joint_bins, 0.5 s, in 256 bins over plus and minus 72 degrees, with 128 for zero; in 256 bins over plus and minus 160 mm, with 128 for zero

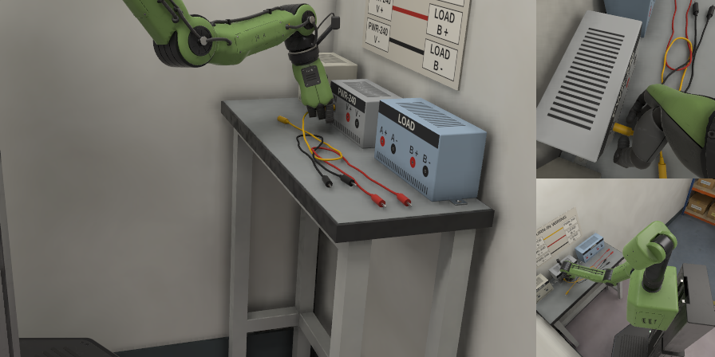R joints 29 11 70 -84 133, 627 -287 38, 63 26 -73, -43 -66 -61, 13, tips 17 26 107, 17 66 108, 6 43 69, -10 41 60. Torso joints 759. Base. Camera -629 -1200 460, 71 61 -36, 66 -75 4

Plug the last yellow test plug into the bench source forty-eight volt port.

121 129 147 119 117 33 128 128 128 128 128 128 128 129 130 128 127 131 128 128 128 128
